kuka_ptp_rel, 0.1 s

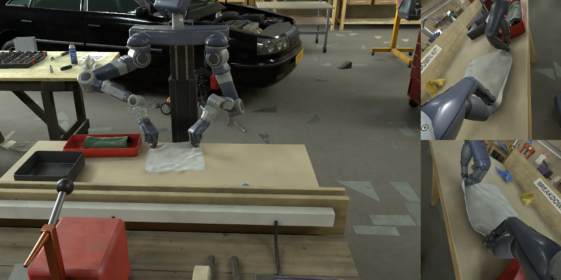R joints 58 69 -118 113 36 -43 37, 406 -105 837, 1 0 -100, 77 63 1, 0, tips 18 50 122, 27 47 125, 6 45 124, -10 43 56, -22 42 51. L joints 68 19 -80 109 40 -80 -31, 411 111 845, 0 0 -100, -61 79 0, 0, tips 15 -40 124, 24 -49 125, 6 -47 125, -10 -43 56, -22 -42 51. Torso joints 590. Base. Camera 2263 274 1744, -90 -4 -43, -4 100 -1

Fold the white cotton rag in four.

R: PTP_REL {A1 0.13, A2 0.36, A3 0.12, A4 0.18, A5 0.40, A6 0.05, A7 -0.13}
R: GRIP(0.4)
